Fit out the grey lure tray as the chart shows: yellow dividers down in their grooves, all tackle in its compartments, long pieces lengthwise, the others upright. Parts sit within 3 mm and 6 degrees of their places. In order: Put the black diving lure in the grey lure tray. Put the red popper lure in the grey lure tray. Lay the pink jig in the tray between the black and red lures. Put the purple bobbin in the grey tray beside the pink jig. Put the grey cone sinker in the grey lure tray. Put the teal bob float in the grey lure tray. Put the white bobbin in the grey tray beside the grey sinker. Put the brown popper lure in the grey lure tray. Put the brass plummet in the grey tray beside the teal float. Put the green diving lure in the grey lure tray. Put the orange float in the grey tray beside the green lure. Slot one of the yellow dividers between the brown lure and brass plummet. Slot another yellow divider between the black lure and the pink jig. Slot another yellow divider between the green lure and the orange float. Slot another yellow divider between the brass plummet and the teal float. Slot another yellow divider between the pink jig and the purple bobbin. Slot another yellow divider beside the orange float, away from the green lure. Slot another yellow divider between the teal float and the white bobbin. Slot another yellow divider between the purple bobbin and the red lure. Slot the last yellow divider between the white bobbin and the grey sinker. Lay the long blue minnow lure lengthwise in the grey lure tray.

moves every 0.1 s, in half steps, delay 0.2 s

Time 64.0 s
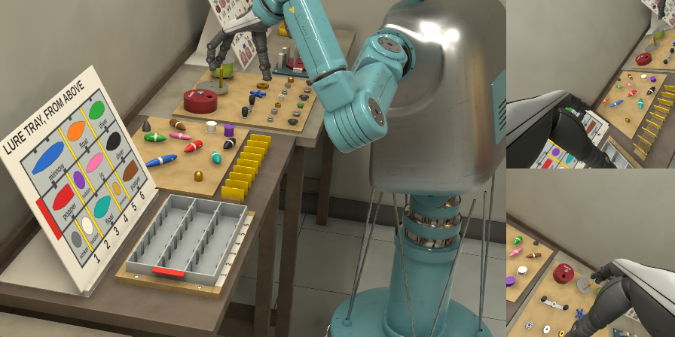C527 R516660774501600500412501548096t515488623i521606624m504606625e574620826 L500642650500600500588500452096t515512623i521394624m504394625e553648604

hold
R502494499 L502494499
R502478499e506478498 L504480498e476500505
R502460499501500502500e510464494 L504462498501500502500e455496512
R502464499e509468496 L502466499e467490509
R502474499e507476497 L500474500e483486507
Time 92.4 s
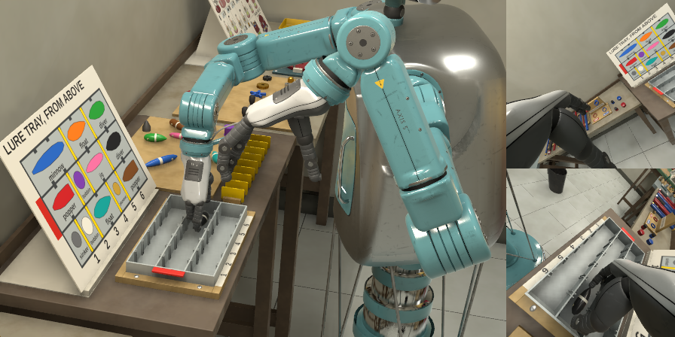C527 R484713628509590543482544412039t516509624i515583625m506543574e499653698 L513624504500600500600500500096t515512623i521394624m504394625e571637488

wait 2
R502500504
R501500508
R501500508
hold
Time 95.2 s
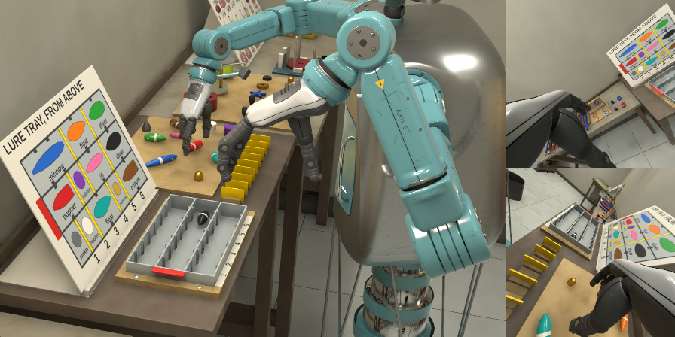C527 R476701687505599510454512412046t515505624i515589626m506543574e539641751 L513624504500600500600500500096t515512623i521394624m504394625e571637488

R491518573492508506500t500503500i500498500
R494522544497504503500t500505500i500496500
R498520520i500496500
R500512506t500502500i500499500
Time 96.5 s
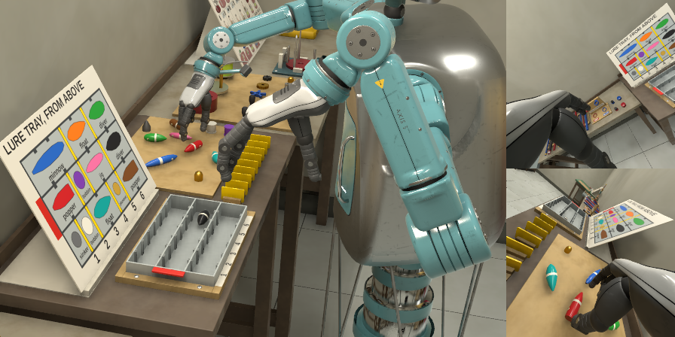C527 R473707713499600499444498417038t515510624i515584626m506543574e549639755 L513624504500600500600500500096t515512623i521394624m504394625e571637488

R499538498498500501500t500499500i500500499
R500534500t500501500i500498500
R500524500
hold
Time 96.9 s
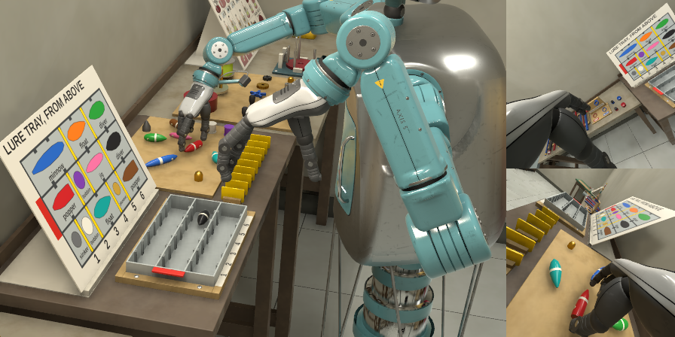C527 R472714712499600498444498417045t515505624i515588625m506543574e548641754 L513624504500600500600500500096t515512623i521394624m504394625e571637488

hold
R500502500t500502500i500498500
Rt500504500i500496500
Ri500496500
Rt500505500i500496500
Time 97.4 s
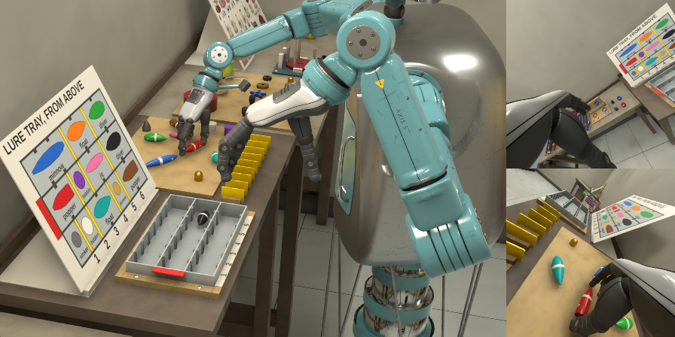C527 R472716712499600498444498417043t516506624i515586626m506543574e548642754 L513624504500600500600500500096t515512623i521394624m504394625e571637488

Ri500495500
Rt500505500i500495500
Ri500495500
Rt500502500i500498500
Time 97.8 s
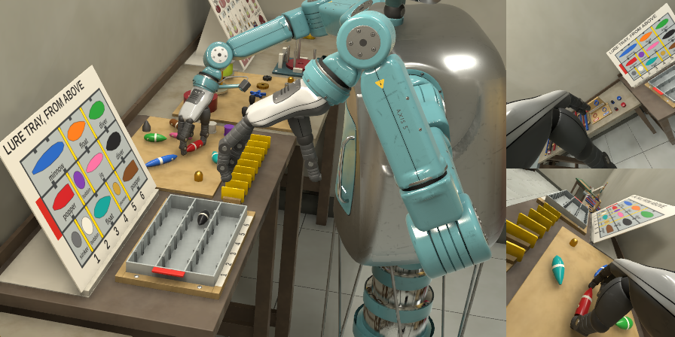C527 R472716712499600498444498417038t515509624i515580626m506543574e548642754 L513624504500600500600500500096t515512623i521394624m504394625e571637488

Rt500507500i501495499m500500498
Rt500508500i501494499m500500497
Rt500509499i501493499m500500497
Rt500509500m500500497
Rm500500497
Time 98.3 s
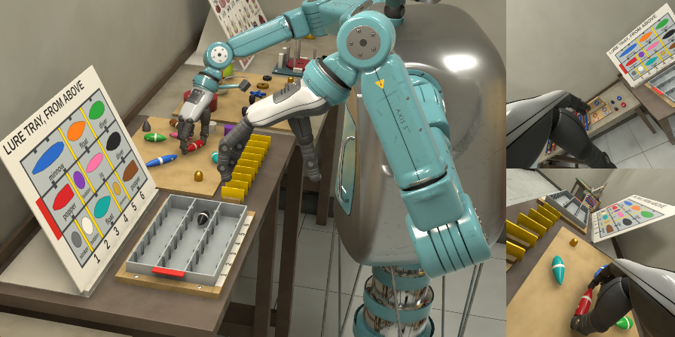C527 R472716712499600498444498417036t515509624i516578625m506543571e548642754 L513624504500600500600500500096t515512623i521394624m504394625e571637488

Rm500500497
Rm500500497
R498500501
R498490501m500500497
R499474498
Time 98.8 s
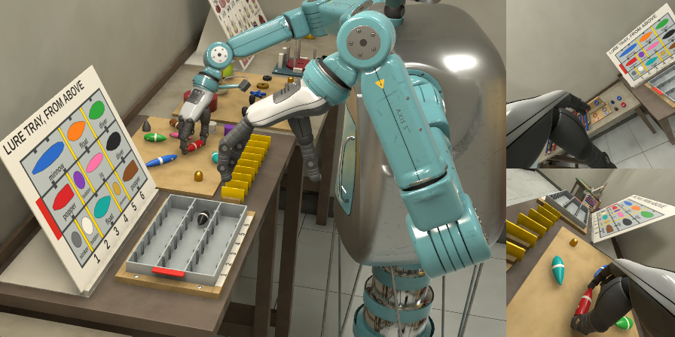C527 R472716712499600498444498417036t515509625i516578625m506543568e548642754 L513624504500600500600500500096t515512623i521394624m504394625e571637488

R502456488
R502446473m500501499
R500456442499496498500e488490498
R500474411499494498500e470500491
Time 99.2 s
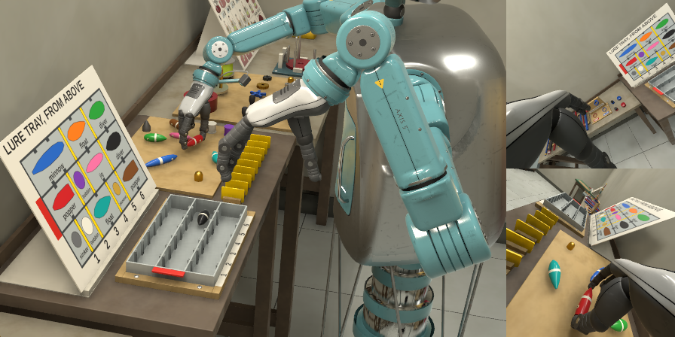C527 R472711711498600498444498417036t515510625i516578625m506543565e548641755 L513624504500600500600500500096t515512623i521394624m504394625e571637488

R502490395500492500500
R504496393500490500500
R504498393500490500500
R502498393498490501500
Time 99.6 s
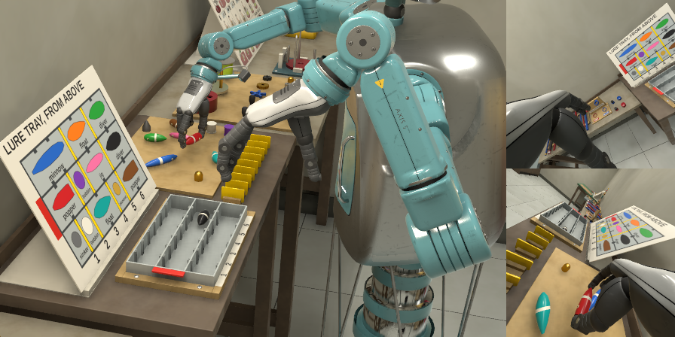C527 R473704695499600498447498415036t515510625i516578625m506544564e543640753 L513624504500600500600500500096t515512623i521394624m504394625e571637488

R502500393498490501500t501508500
R504500393500488500500
R504500393500488500500e436522450
R502498393498490501500
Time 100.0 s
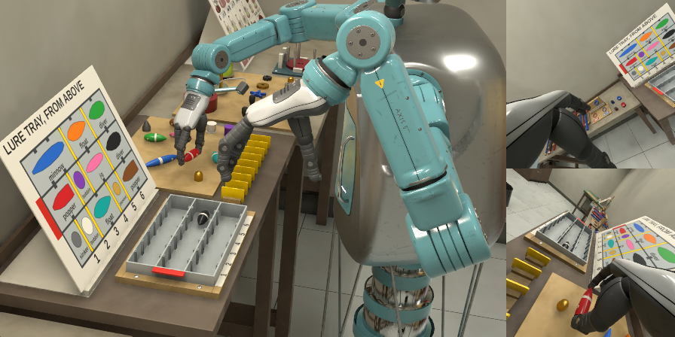C527 R473704672499600498454498411036t515510625i516578625m506544564e532646746 L513624504500600500600500500096t515512623i521394624m504394625e571637488

R502498393498490501500
R504500393500490500500
R504500394500490500500
R502500393500490500500
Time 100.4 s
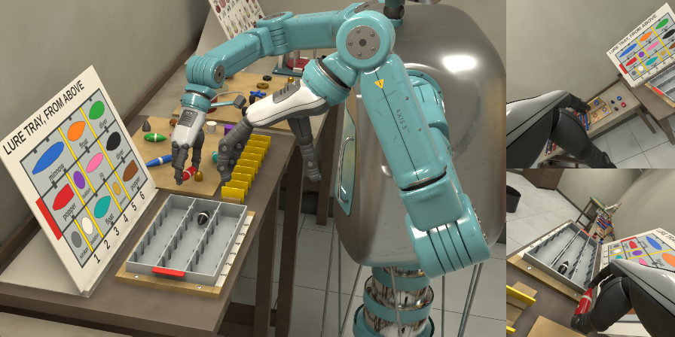C527 R474704649499600498461498408036t516510625i516578625m506544564e519651734 L513624504500600500600500500096t515512623i521394624m504394625e571637488

R502498393498490501500
R504498393499490503500e458506413
R504500394499490503500
R502500393500490500500
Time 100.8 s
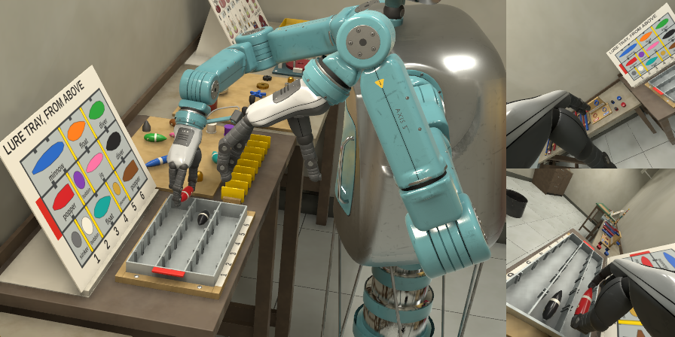C527 R474704627500600498468498405036t516510625i516578625m506544564e508656717 L513624504500600500600500500096t515512623i521394624m504394625e571637488

R502502393500490500500
R503502397498490501500
R504506414498492501500
R503508434
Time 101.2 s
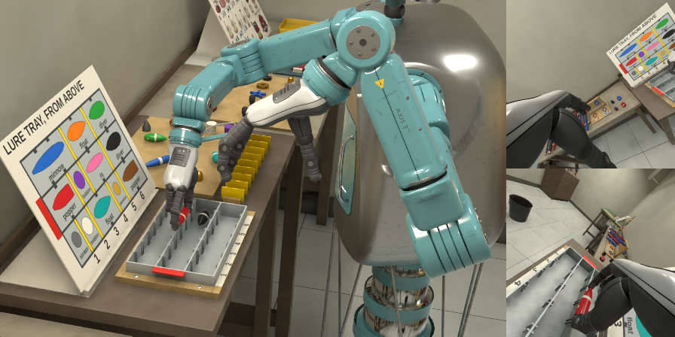C527 R475704604500600498475498403036t516510625i516578625m506544564e501656697 L513624504500600500600500500096t515512623i521394624m504394625e571637488

R501512456
R499512477
R499508492
hold
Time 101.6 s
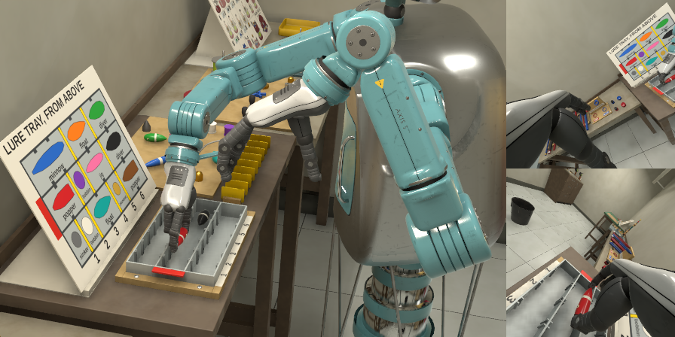C527 R475706589500600498479498402036t516510625i516578625m506544564e500657682 L513624504500600500600500500096t515512623i521394624m504394625e571637488

hold
hold
hold
R502512499501498502500
R501526497
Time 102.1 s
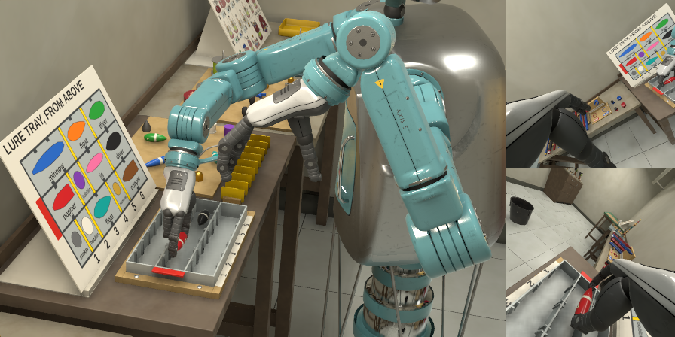C527 R475707588500600497479497402036t516510625i516578625m506544564e500658681 L513624504500600500600500500096t515512623i521394624m504394625e571637488

R503538497502496499500
R503542497e505512491
R501534497
R500522500
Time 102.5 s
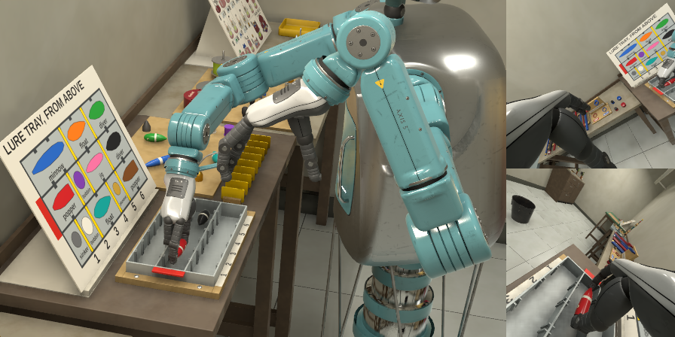C527 R475712587500600498480498402036t516510625i516578625m506544564e501660680 L513624504500600500600500500096t515512623i521394624m504394625e571637488

R500512500
hold
hold
hold
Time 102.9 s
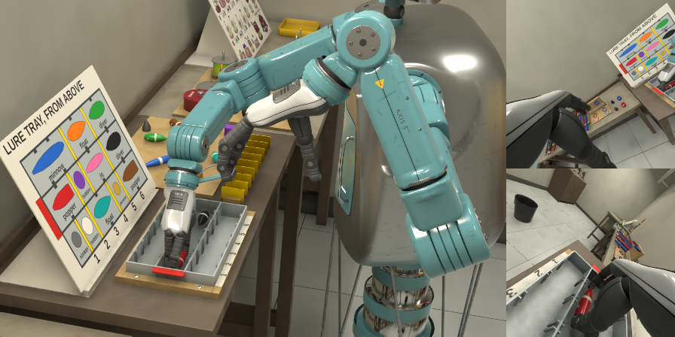C527 R475717587500600498481498402036t516510625i516578625m506544564e502662679 L513624504500600500600500500096t515512623i521394624m504394625e571637488

Rt501504500i500497500
Rt499500500i500499500
Rt500499500i500501500
Rt500498500i500501500
Rt500498500i500502500
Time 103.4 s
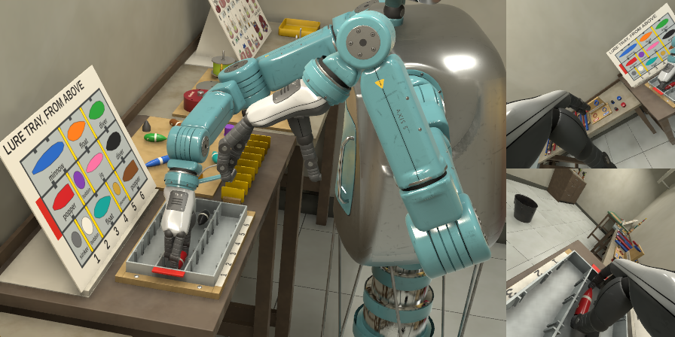C527 R475717587500600498481498402038t515509625i515579625m506544564e502662679 L513624504500600500600500500096t515512623i521394624m504394625e571637488

hold
R501498502490500502500
R500490506476500505500
R500486511466502507500i500503500m500500503
R502486510462502507500t500501500m500499504
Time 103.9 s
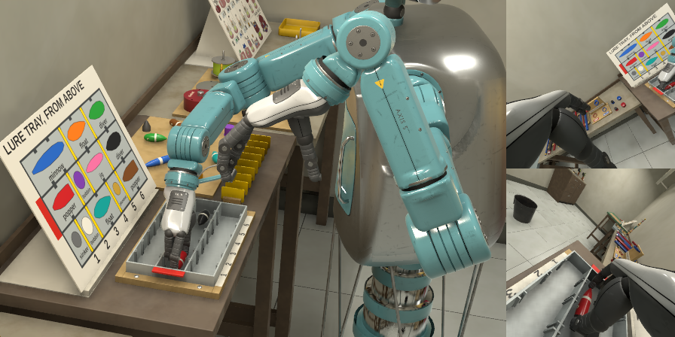C527 R475717587500600498481498402040t515507625i515581625m506544564e502662680 L513624504500600500600500500096t515512623i521394624m504394625e571637488

R502488510460500508500t500502500m500500506
R502488510460500508500m500500506
R500492506470502506500m500500505
R498496496
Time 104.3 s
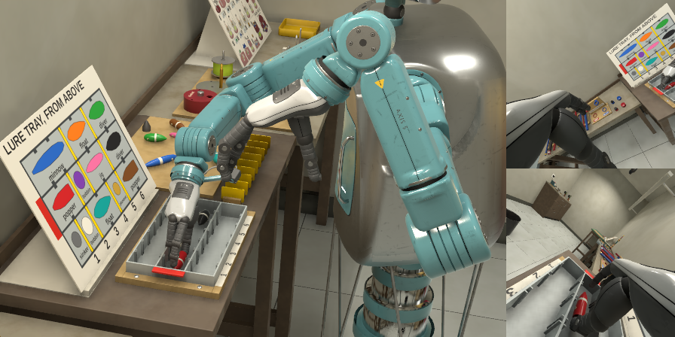C527 R476714588494595470481469407041t515507625i515584625m506544568e507669692 L513624504500600500600500500096t515512623i521394624m504394625e571637488

R497498488496500502500m500500502
R498500484
R497500488
hold
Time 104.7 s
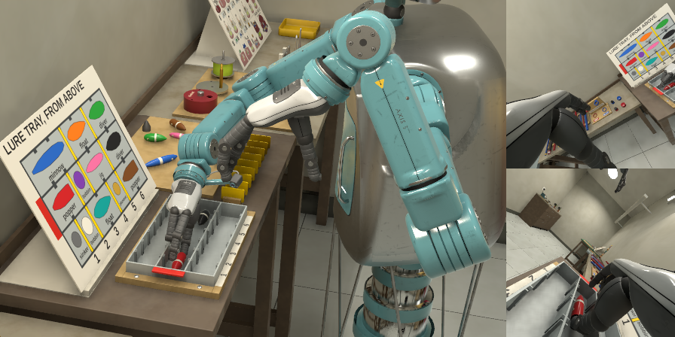C527 R475712587491590457481456412040t515508625i515584625m506544573e509672695 L513624504500600500600500500096t515512623i521394624m504394625e571637488

hold
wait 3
R501500497
R500500496
hold
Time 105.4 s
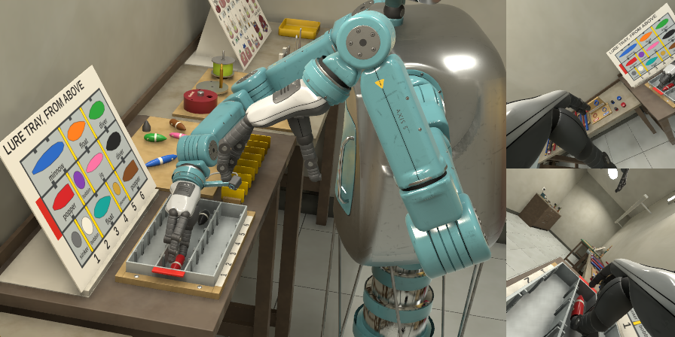C527 R475712586491590457482456412040t515508625i515584625m506544574e509672694 L513624504500600500600500500096t515512623i521394624m504394625e571637488

hold
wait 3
R501500502
R502496504
R502484504
